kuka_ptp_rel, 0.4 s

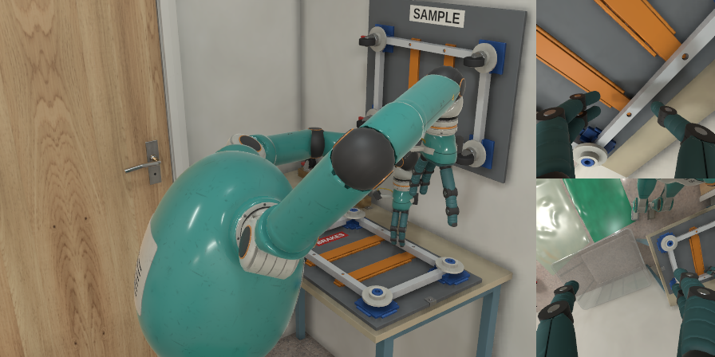R joints -4 140 51 101 139 -95 -46, 366 -243 1191, 0 0 -100, 0 100 0, 126, tips 0 -75 146, 12 74 147, -12 74 147. L joints 81 59 -57 99 -98 93 113, 506 204 878, 1 0 -100, 55 84 0, 69, tips 0 44 145, 12 -42 146, -12 -43 146. Torso joints 443. Base. Camera -162 -1238 1691, 18 91 -38, 98 -20 -3

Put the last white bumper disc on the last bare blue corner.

R: PTP_REL {A1 -0.75, A2 0.15, A3 -0.24, A4 0.20, A5 -0.06, A6 0.60, A7 -0.20}
L: PTP_REL {A1 -6.99, A2 11.66, A3 2.18, A4 8.52, A5 2.52, A6 -3.21, A7 13.37}
L: GRIP(69.5)
SET_torso({t1 2.5})
